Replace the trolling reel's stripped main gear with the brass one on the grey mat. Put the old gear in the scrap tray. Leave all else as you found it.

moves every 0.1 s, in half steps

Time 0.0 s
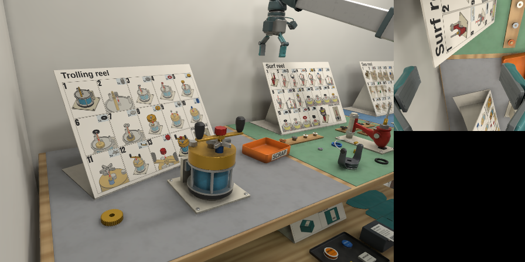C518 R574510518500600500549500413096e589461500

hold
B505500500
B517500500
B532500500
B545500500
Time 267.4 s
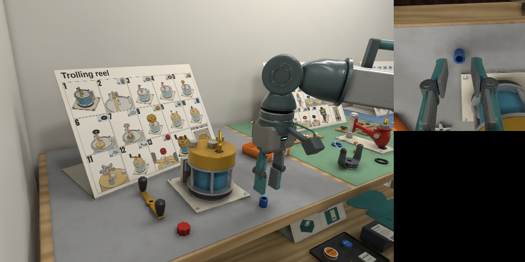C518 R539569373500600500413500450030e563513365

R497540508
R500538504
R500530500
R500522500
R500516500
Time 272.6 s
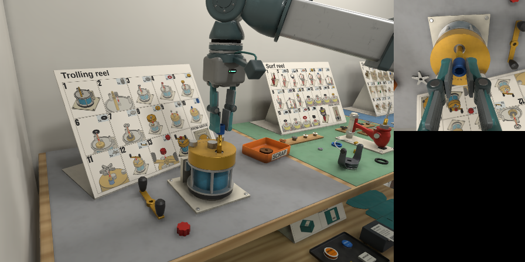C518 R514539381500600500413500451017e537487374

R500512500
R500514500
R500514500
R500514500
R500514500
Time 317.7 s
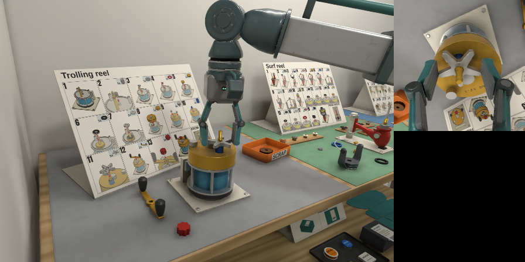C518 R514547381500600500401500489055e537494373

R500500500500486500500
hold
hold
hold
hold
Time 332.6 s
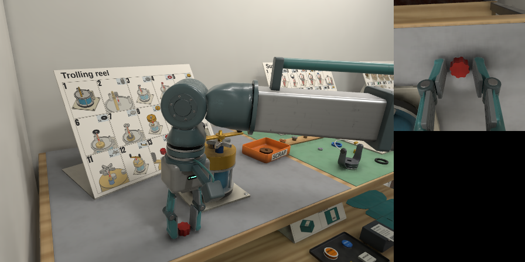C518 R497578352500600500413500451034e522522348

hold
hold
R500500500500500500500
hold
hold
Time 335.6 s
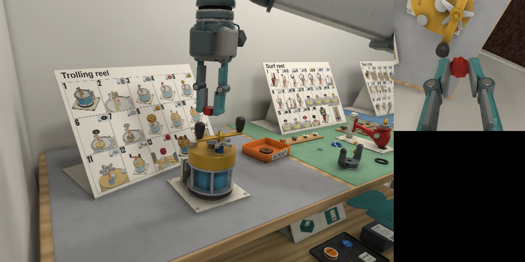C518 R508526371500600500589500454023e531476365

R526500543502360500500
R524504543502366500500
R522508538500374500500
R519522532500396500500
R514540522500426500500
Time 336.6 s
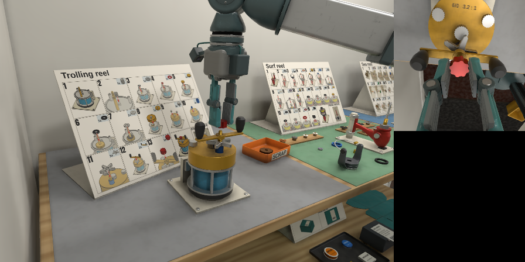C518 R514535381500600500578500562024e537485374

hold
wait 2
R502504500
R502508498
R502512498
R500512498
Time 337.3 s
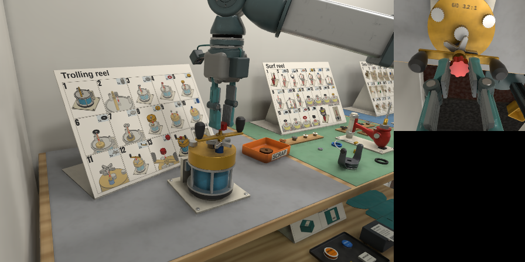C518 R514537381500600500578500562024e537486373

R500512500
R500510500
R500508500
hold
hold
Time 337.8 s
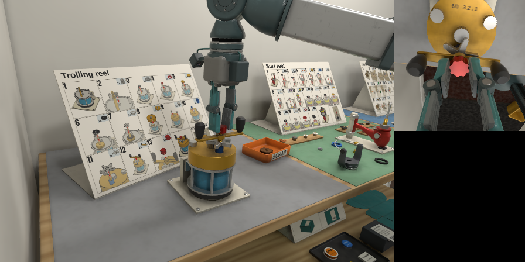C518 R514538381500600500578500562024e537487373

R500506500500544500500
R500506500500592500500
R500506500500624500500
R500506500500636500500
R500506500500638500500
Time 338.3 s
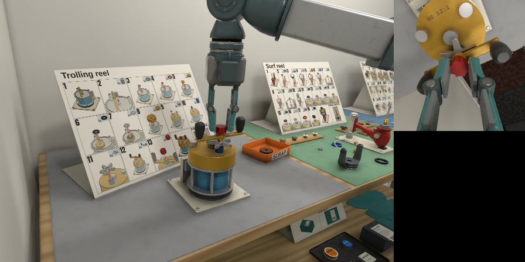C518 R514538381500600500600500495024e537487373

R500506500500640500500
R500506500500640500500
R500506500500640500500
R500506500500638500500
R500506500500638500500
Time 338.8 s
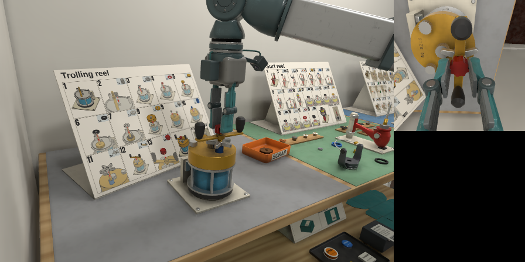C518 R514538381500600501547501412024e537487373

R500506500498638500500
R500506500498640500500
R500506500500640500500
R500506500500640500500
R500506500500638500500
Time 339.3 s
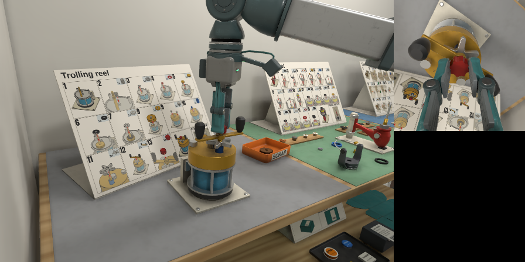C518 R514538381500600500448500414024e537487373

R500506500498638500500
R500506500500640500500
R500506500500640500500
R500506500500640500500
R500506500500638500500
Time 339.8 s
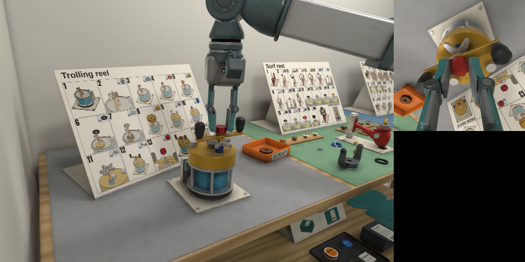C518 R514538381500600500400500500024e537487374

R500506500500638500500
R500506500500640500500
R500506500500640500500
R500506500500640500500
R500506500500638500500
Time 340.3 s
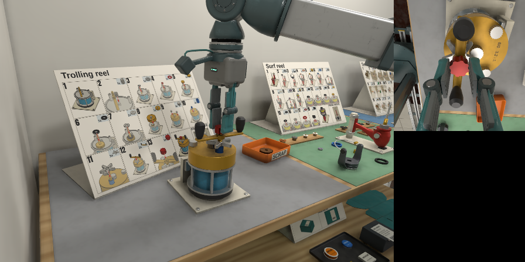C518 R514538381500600500449500586024e537487374

R500506500500632500500
R500506500500600500500
R500506500500560500510
R500506500500528500500
hold
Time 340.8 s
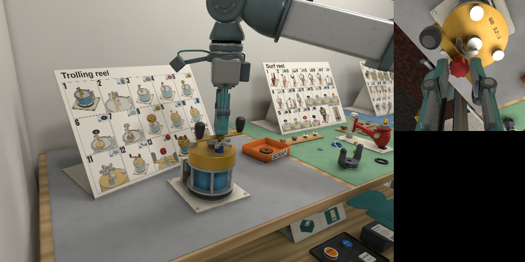C518 R514539381500600500503500600032e537488374

hold
R500498500500492500500
R500498500500454500500
R500500500500412500500
R500500500500380500500
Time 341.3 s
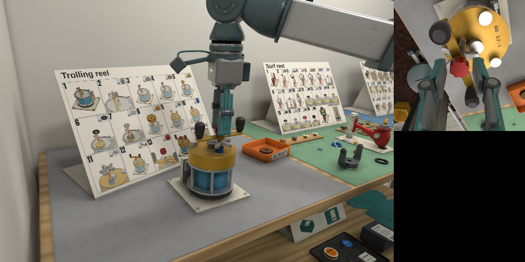C518 R514539381500600500472500596034e537488374

R500500500500368500500
R500500500500364500500
R500500500500364500500
R500500500500364500500
R500500500500364500500
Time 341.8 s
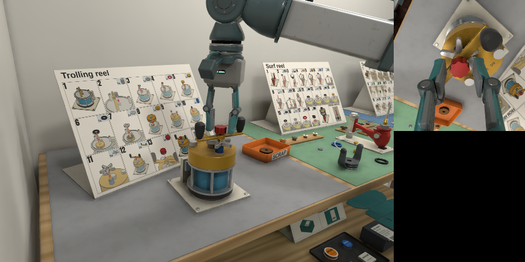C518 R514539381500600500404500527034e537488373

R500500500500364500500
R500500500500364500500
R500500500500364500500
R500500500500364500500
R500500500500364500500
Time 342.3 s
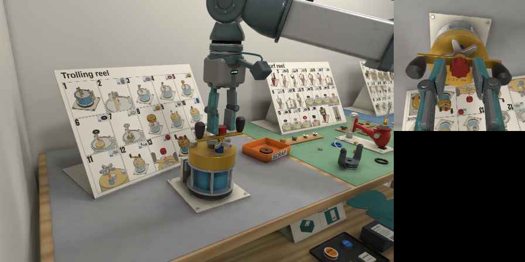C518 R514539381500600500427500432034e537488373

R500500500500364500500
R500500500500364500500
R500500500500364500500
R500500500500364500500
R500500500500364500500
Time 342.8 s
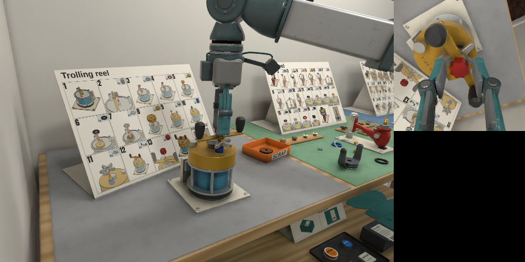C518 R514539381500600500520500402034e537488373

R500500500500364500500
R500500500500364500500
R500500500500364500500
R500500500500364500500
R500500500500364500500
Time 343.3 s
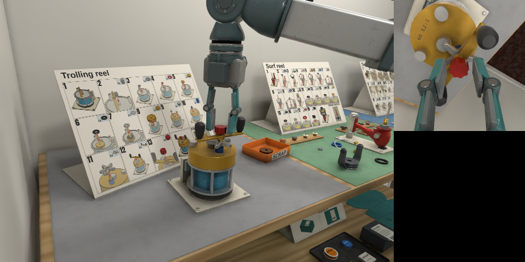C518 R514539381500600500594500466034e537488374

R500500500500364500500
R500500500500364500500
R500500500500364500500
R500500500500364500500
R500500500500372500500
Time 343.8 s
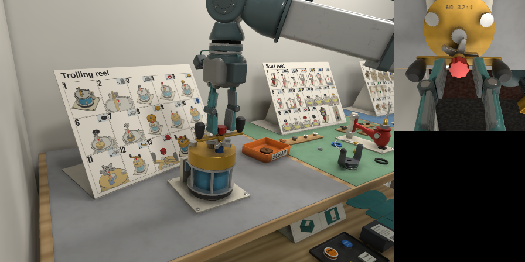C518 R514539381500600500584500554034e537488374

R500500500500410502500
hold
R500500500500484500500
hold
hold
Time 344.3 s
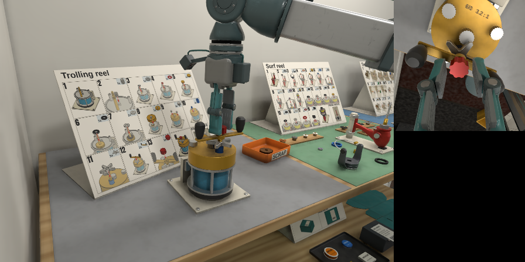C518 R514539381500600500557500582034e537488374

hold
R500500500500500500481
hold
hold
hold
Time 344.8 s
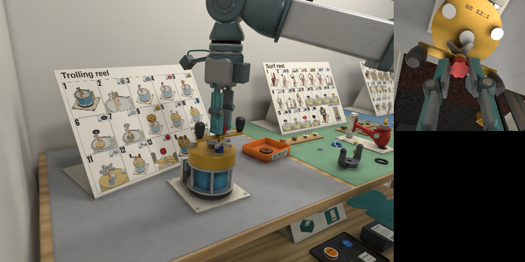C518 R514539381500600500557500582024e537488373

hold
hold
R500500500500524500500
R500500500500568500500
R500500500500606500500
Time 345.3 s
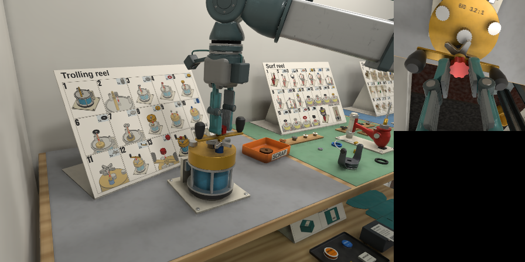C518 R514539381500600500574500567024e537488374

R500500500500626500500
R500500500500632500500
R500500500500634500500
R500500500500636500500
R500500500500636500500
